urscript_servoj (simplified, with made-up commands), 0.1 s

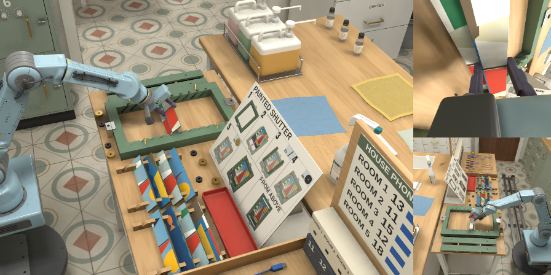R joints 10 23 10 96 -15 25 -88, 677 -26 888, 63 -1 -77, 77 -7 63, 39. Torso joints 290. Base. Camera 329 -1312 1968, 28 69 -67, 93 -36 2
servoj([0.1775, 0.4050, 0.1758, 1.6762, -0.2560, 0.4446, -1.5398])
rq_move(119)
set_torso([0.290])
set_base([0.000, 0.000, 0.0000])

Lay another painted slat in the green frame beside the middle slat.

servoj([0.1717, 0.4037, 0.1673, 1.6839, -0.2576, 0.4322, -1.5289])
rq_move(255)
set_base([0.000, 0.000, 0.0002])
